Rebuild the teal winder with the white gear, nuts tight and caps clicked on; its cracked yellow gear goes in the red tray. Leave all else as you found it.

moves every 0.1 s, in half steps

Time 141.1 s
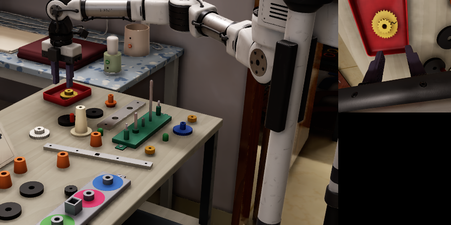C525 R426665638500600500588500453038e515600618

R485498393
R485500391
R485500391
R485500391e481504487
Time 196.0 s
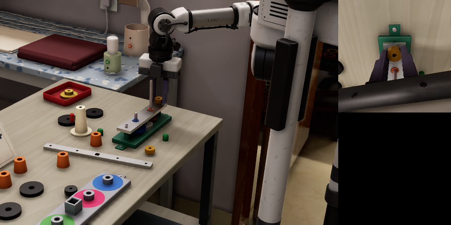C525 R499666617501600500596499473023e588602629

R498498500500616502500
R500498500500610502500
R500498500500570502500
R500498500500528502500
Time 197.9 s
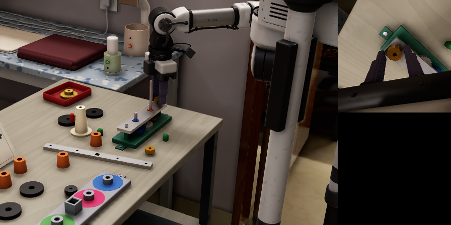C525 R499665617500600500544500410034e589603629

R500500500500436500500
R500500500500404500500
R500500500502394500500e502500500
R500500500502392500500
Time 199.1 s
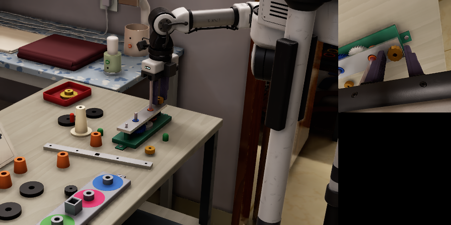C525 R499666617500600500552500585034e588603629

R500500500502392500500
R500502500502392500500
R500500500500392500500e502504500
R500500500500394500500
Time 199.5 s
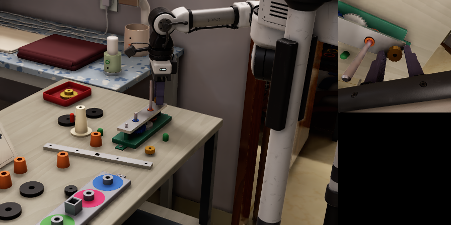C525 R499666617500600500477500597034e588602629

R500500500500394500500
R500500500502392500500
R500500500502392500500e502502500
R500500500502392500500
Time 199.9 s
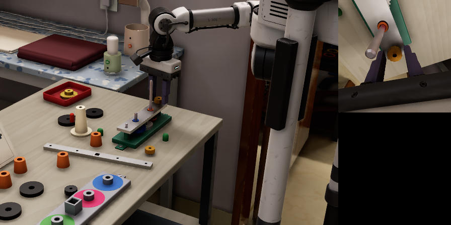C525 R499666617500600500416500554034e589602629

R500500500500392498500
R500498500500392498500
R500500500500392500500e502506500
R500500500500392500500
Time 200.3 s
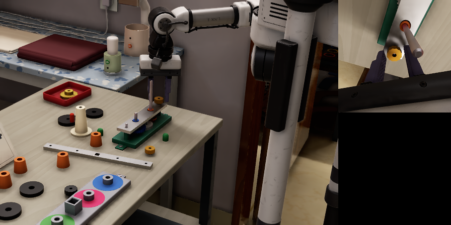C525 R499665617500600500402500480034e589602629

R500500500502394500500
R500500500502394500500
R500500500500392500500
R500500500500414500500
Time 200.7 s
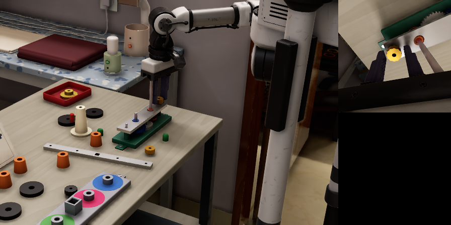C525 R499666617500600500444500417034e589602629

R500500500500456500500
hold
hold
R500500500500502500466
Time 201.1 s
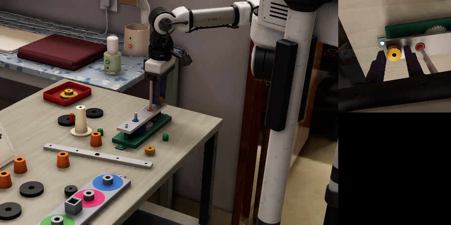C525 R499666617500600500461499408034e589601629

Re500506500
hold
hold
hold
hold
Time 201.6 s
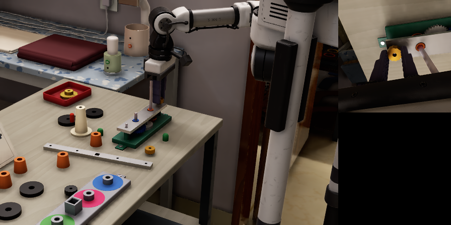C525 R499666618500600500461500408023e589602629

R500500500500524500500
R500500500500568500500
R500500500500602500500
R500500500500614500500
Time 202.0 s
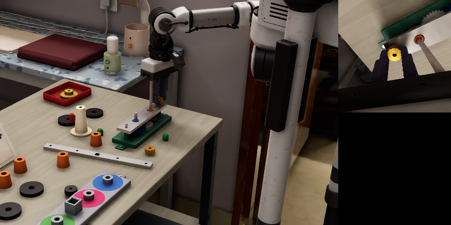C525 R499666618500600500427500432023e589602629

R500500500498616500500e500504500
R500500500498616500500
R500500498498616500500
R500500498498616502500e502506500
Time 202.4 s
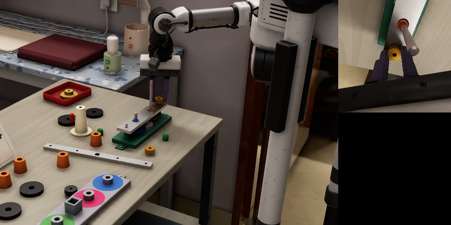C525 R499666618500600500400500508023e588601629

R500500498498616502500
R500500500498616502500
R498500500498616502500
R498500500498616502500
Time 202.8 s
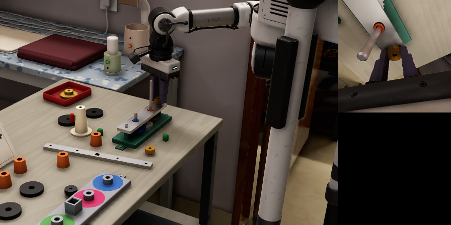C525 R499666618500600500431500572023e588602629

R498500500500616502500
R498500500500616500500
R498500500498616502500
R498500500498618502500
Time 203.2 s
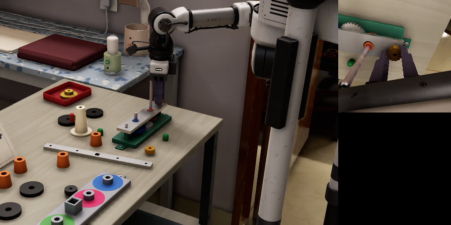C525 R499666617500600500518500598023e588602629

R498500500500618500500
R498500500498616500500
R498500500498616502500
R498500500500616502500
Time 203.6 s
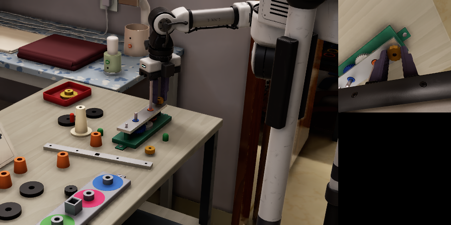C525 R499666617500600500585500553023e588602629

R498500500500616502500
R498500500498616502500
R498498500498616502500e502508498
R500498500498616502500
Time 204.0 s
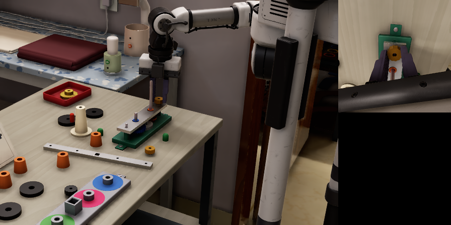C525 R499666617500600500596500472023e588602629

R500498500500616502500
R500498500500616502500
R500498500500592502500e502506500
R500498500500546500500
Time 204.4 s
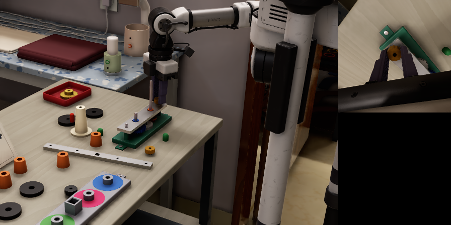C525 R499666617500600500549500413023e588603629

hold
R500498500500502500500
hold
hold
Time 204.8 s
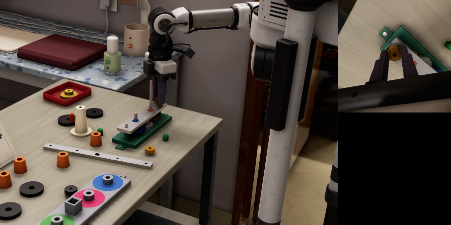C525 R499666617500600500544500410023e588603629

R500498500500500500511
hold
hold
hold
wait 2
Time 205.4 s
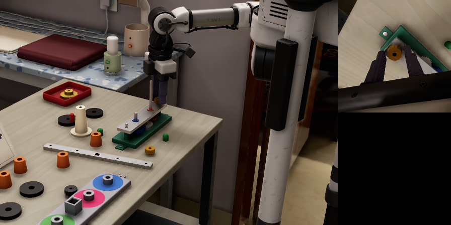C525 R499665617500600500544500410034e588603629

R500502500500476500500
R500500500500436500500
R500500500500404500500
R500500500500394500500
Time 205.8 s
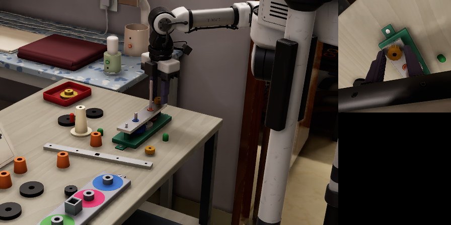C525 R499665617500600500568500427034e588602629

R500500500500392500500e502506500
R500500500502392500500
R500500500502392500500
R500500500502392500500
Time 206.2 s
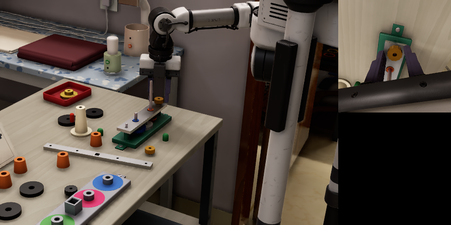C525 R499666617500600500600500505034e588603629

R500500500500392500500
R500500500500394500500
R500500500500394500500e502506500
R500500500500392500500
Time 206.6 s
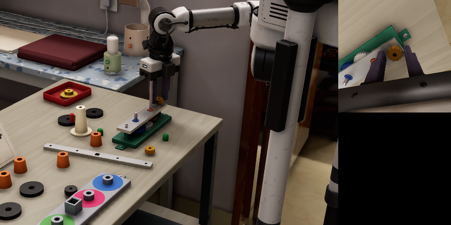C525 R499665618500600500575500566034e589602629

R500500500502392500500
R500500500502392500500
R500500500502392500500
R500500500500392500500e502506500
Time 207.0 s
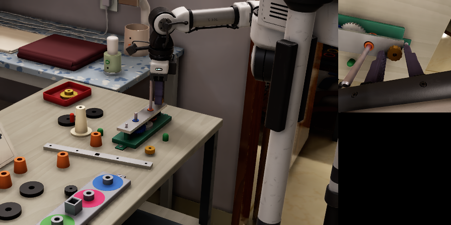C525 R499666617500600500497500600034e589602629

R500500500500392500500
R500500500500394500500
R500500500502394500500
R500500500502392500500
